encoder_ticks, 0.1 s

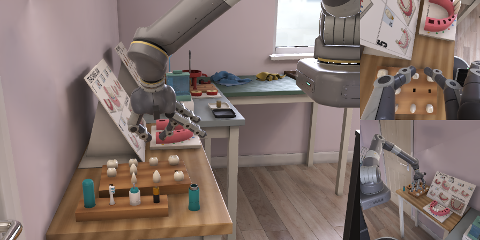R joints -67 62 -60 108 20 51 147, 558 61 108, 6 -47 -88, -97 -24 6, 18, tips 0 -22 176, 30 122 159, 0 20 178, -30 125 157. Torso joints 864. Base. Camera 410 1018 435, 8 -96 -28, -100 -8 -2
1286,2755,1365,3281,2281,2631,3725,18,0,-22,176,30,122,159,0,20,178,-30,125,157,864,0,0,2048

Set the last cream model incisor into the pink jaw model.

1265,2787,1366,3202,2257,2710,3759,19,0,-22,176,30,126,156,0,19,178,-30,124,158,864,0,0,2048
